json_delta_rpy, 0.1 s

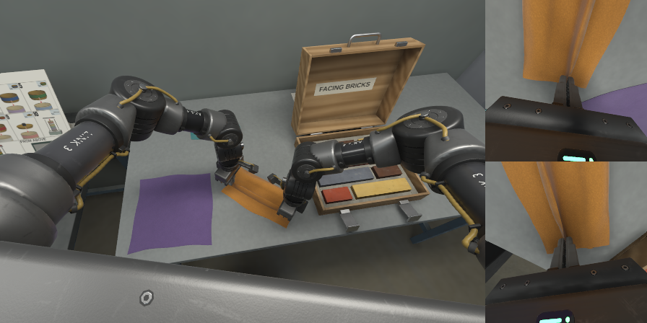R 414 -109 23, 1 0 -100, 91 -41 1, 3. L 508 100 23, 0 0 -100, -91 41 0, 2. Base. Head 7 57. Camera 116 9 778, 54 7 -84, 12 -99 0

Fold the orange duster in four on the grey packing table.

{"right": {"grip": 0.04}, "left": {"grip": 0.00}}
